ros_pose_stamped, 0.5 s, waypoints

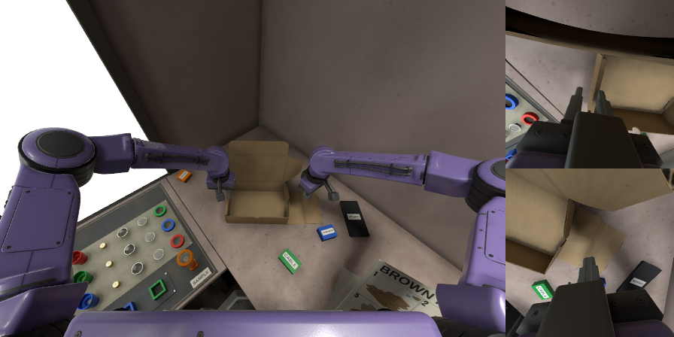R 489 -209 101, 0 0 -100, 58 -82 0, 0. L 502 111 85, 0 -1 -100, -5 -100 1, 28. Base. Head 0 52. Camera 122 0 736, 62 0 -79, 0 -100 0
right_pose: {position: {x: 0.4894, y: -0.2091, z: 0.1013}, orientation: {x: 0.953, y: 0.303, z: 0.002, w: 0.001}}
right_gripper: {position: 0.0000}
left_pose: {position: {x: 0.5020, y: 0.1114, z: 0.0849}, orientation: {x: 1.000, y: -0.024, z: 0.000, w: 0.006}}
left_gripper: {position: 0.0276}
base: {forward: 0.0000, left: 0.0000, turn_left: 0.000}
head: {pan: 0.001, tilt: 0.907}

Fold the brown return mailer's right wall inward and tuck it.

right_pose: {position: {x: 0.4877, y: -0.3013, z: 0.0302}, orientation: {x: 1.000, y: -0.009, z: 0.000, w: -0.001}}
right_gripper: {position: 0.0005}
left_pose: {position: {x: 0.5040, y: 0.1120, z: 0.0765}, orientation: {x: 1.000, y: -0.024, z: -0.002, w: 0.002}}
left_gripper: {position: 0.0277}
base: {forward: 0.0000, left: 0.0000, turn_left: -0.001}
head: {pan: 0.000, tilt: 0.893}
